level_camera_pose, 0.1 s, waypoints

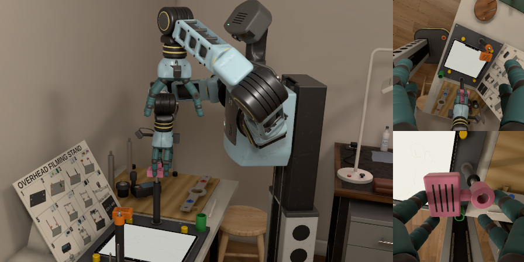R -92 588 1478, -1 100 0, 8 0 100, 75, tips 18 -43 131, 19 48 131, -19 35 131, -19 -35 131. L -47 308 1179, 0 100 0, -99 0 -11, 112, tips 19 66 131, 19 -66 131, -19 -66 131, -19 66 131. Base. Camera 820, 1 29 96, 100 -4 0
R477647620499600500508500600075t500500500i500500500m500500500r500500500 L488577545500600500401500489112t500500500i500500500m500500500r500500500 B500500500

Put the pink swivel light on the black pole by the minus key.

R477648619499600500508500600059t500509500i499487500m500499500r500501500 B500501500
